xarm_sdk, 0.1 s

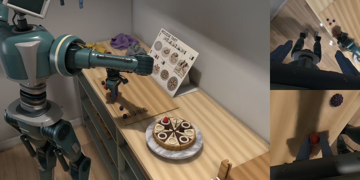R 303 -279 38, -1 -1 -100, -100 -3 1, 25. L 352 -18 520, 0 0 -100, 0 -100 0, 110. Base. Camera -751 -914 928, 74 36 -57, 43 -90 0
right.set_servo_cartesian([303.2, -278.6, 38.5, 179.6, -0.5, -88.2])
right.set_gripper_position(192)
left.set_servo_cartesian([352.1, -18.3, 519.6, -180.0, 0.0, 0.0])
left.set_gripper_position(850)
base.move(0.0, 0.0, 0.0)

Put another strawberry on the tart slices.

right.set_servo_cartesian([291.1, -299.8, 64.5, 179.6, -0.5, -88.2])
right.set_gripper_position(187)
left.set_servo_cartesian([351.7, -18.3, 519.8, -180.0, 0.0, 0.0])
